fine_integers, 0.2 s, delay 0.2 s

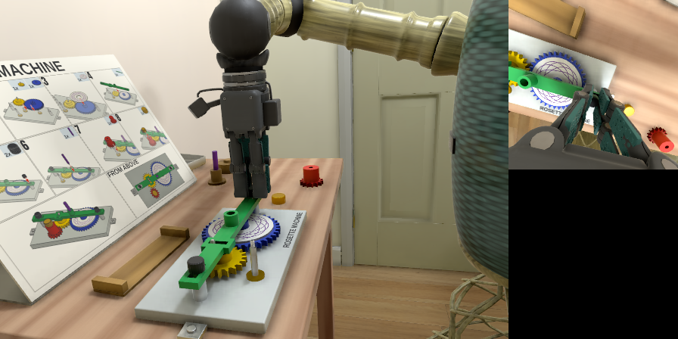R 495 182 67, 1 1 -100, 11 -99 -1, 13. Camera 272 726 268, 36 -89 -29, -93 -35 -8
49518,18171,6674,-31293,-1661,-147,1282

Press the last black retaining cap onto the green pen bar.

49531,18158,6154,-31331,-1663,-58,699
